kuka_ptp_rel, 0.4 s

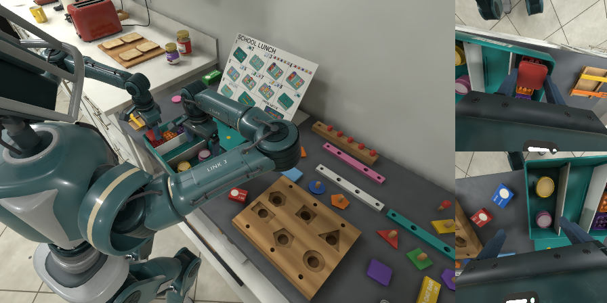R joints 110 42 -103 119 -77 83 -96, 379 -137 129, 0 1 -100, 16 99 0, 110. L joints 99 34 -99 117 95 -83 62, 378 94 87, 0 0 -100, 33 94 0, 52. Torso joints 375. Base. Camera -56 -521 730, 56 37 -74, 52 -85 -3

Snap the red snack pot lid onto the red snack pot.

L: PTP_REL {A1 -0.08, A2 -0.08, A3 0.04, A4 0.31, A5 0.00, A6 -0.02, A7 0.22}
L: GRIP(43.2)
